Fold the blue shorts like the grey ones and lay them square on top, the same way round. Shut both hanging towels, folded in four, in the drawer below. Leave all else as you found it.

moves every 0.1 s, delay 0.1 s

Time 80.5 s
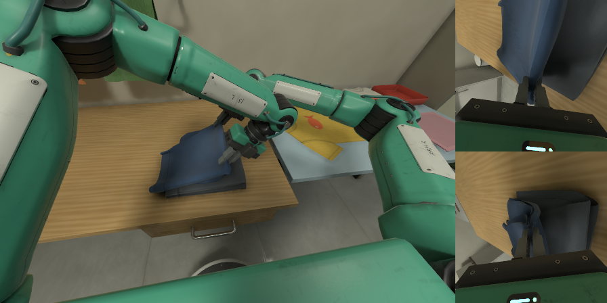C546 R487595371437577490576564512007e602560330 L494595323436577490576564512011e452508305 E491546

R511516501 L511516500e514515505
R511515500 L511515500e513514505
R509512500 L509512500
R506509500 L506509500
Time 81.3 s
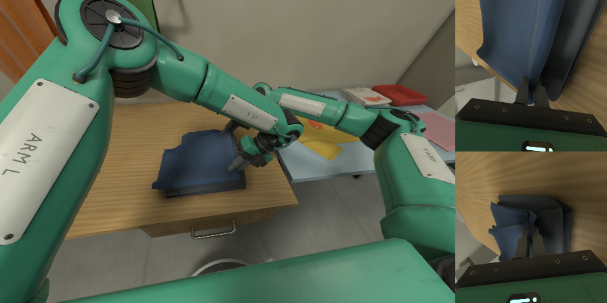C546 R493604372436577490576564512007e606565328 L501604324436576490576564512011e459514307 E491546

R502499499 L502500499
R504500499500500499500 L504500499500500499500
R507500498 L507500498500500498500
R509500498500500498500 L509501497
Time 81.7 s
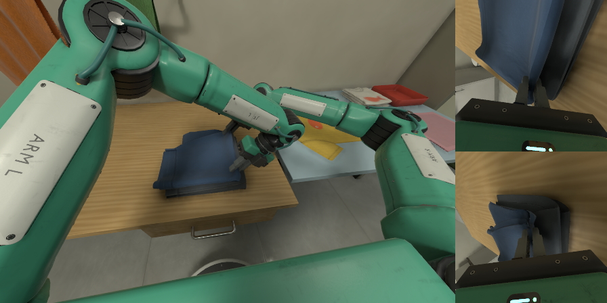C546 R495604372437577490576564512007e608565327 L503604324437577490576563512011e459515307 E491546

R510501498 L510501497500500498500
R510501498501500498500e505496497 L510501498501500498500e502510504
R508500498 L508501498501500498500e499512506
R505499498500500499500 L505500498e499512506
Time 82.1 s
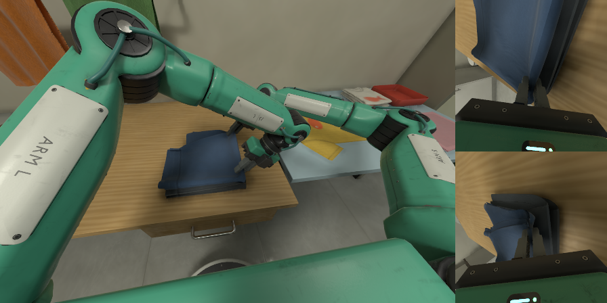C546 R499605372439579491578562513007e610563326 L507605323439579491578562512011e460518309 E491546

L502499499
R500500499 L501499499
hold
hold
hold
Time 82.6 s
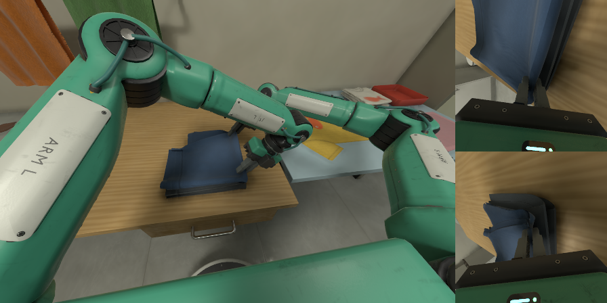C546 R500605372439579490578561513007e611563325 L508605323439579491578561512011e460519309 E491546

R500499499500500500533 L499499499500500500529
hold
hold
hold
hold
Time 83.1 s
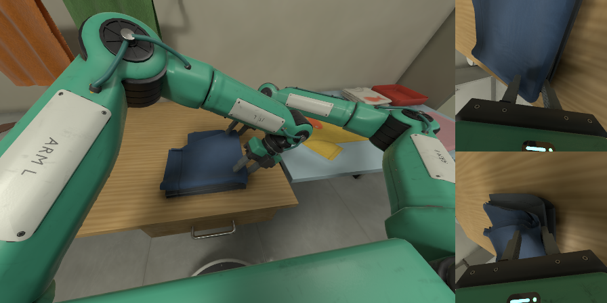C546 R500605372439579490578562512040e611563325 L508605323439579491578561512040e460519309 E491546

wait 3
R501498499501500499500 L501499499500500499500
R505498500501500498500 L506498500500500498500
R511497501500500496500 L511497501501500496500
R516494502501500494500 L516495502501500495500
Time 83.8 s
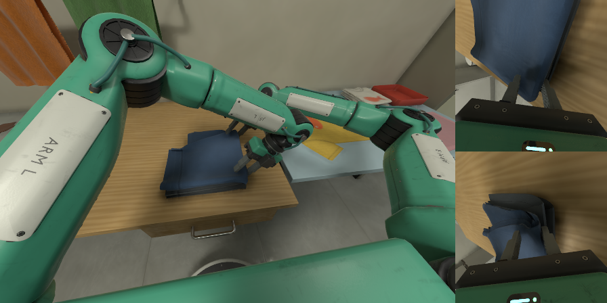C546 R502605372441580491579560513040e612562325 L510604324441580491579560512040e461520309 E491546

R516492502501500493500 L516492502501500493500
R512490501501500493500 L511491500501500492500
R507489500501500492500 L505489500502500492500
R503487500502500492500 L502487500502500492500
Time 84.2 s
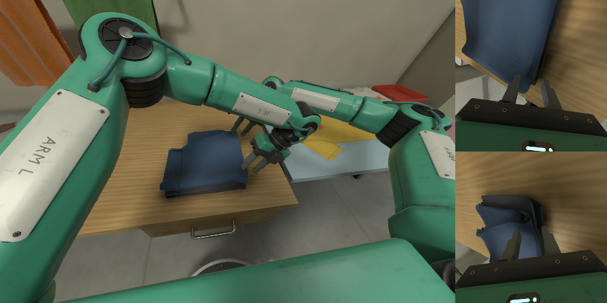C546 R508601373449586492585551514040e612557325 L515601325450586492585551513040e458518309 E491546

R502486500502500492500 L501486499501500492500
R501483500501500492500 L501484499501500492500
R501481501501500491500 L501482499501499492500
R501480501501500491500e488480505 L500480499501499492500e484488497
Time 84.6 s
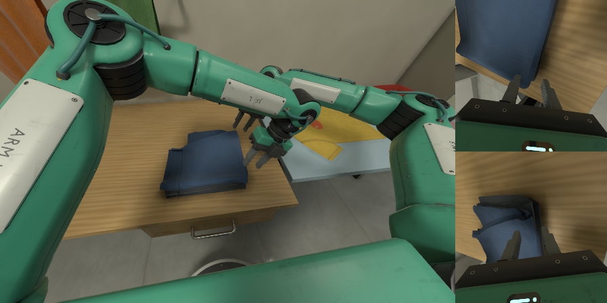C546 R509595374460592494590540514040e608551327 L517595325460592494591540514040e451514309 E491546

R501480501501500493500 L499480499501500492500
R501482500501500494500 L499483499501500494500
R500488500501500496500 L499488499501500496500
L500494499
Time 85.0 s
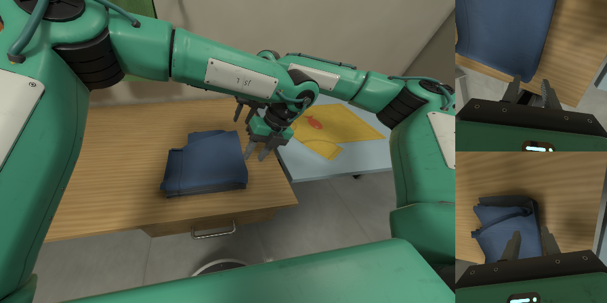C546 R510587374470595495594530515040e605545328 L517587325470595495594530515040e445510308 E491546

R500498499
hold
hold
B499501500
